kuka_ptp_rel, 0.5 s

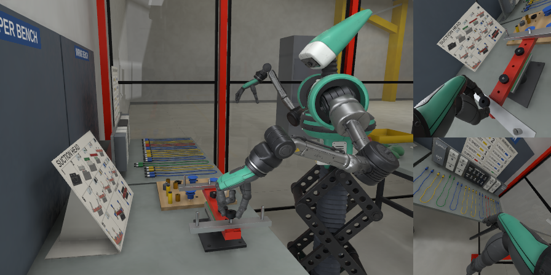R joints 18 55 38 114 63 -111 0, 377 -480 304, 0 0 -100, 100 0 0, 96, tips 15 -12 123, 21 106 124, 4 106 125, -13 107 122, -28 104 102. L joints -21 55 53 88 79 -77 -37, 348 630 122, 2 0 -100, -99 12 -2, 11, tips 15 -29 124, 15 -66 125, 7 -45 63, -10 -43 56, -22 -41 51. Torso joints 311. Base. Camera 279 1348 463, 18 -96 -20, -98 -18 1

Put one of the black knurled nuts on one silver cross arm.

L: PTP_REL {A1 0.11, A2 -0.46, A3 -0.72, A4 -0.37, A5 -0.17, A6 0.77, A7 -0.55}
L: GRIP(0.0)
